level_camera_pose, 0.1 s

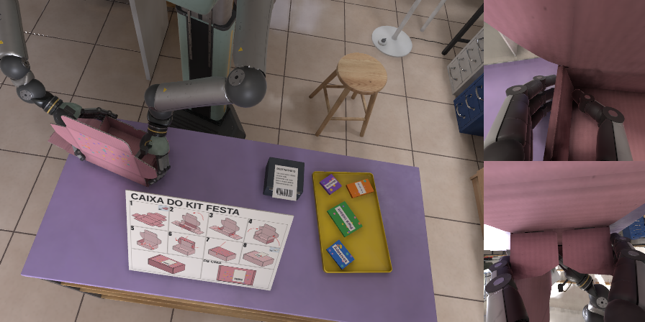R -372 1034 583, 78 54 -33, 38 0 92, 126, tips 0 -90 136, 23 76 145, 0 79 144, -23 82 141. L -196 1050 454, -18 72 -67, -94 7 33, 22, tips 0 21 143, 23 -18 146, 0 -18 146, -23 -17 145. Base. Camera 1899, 9 89 44, 99 -10 0
R407759396578554467538500592126t500500500i500500500m500500500r500500500 L451762363482572433406507533022t500500500i500500500m500500500r500500500 B500500500

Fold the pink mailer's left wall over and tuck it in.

R407759396578554467538501592126t500508505i500489504m500497501r500499500 L452763363482571432406507533033t500509502i500497500m500497501r500488503
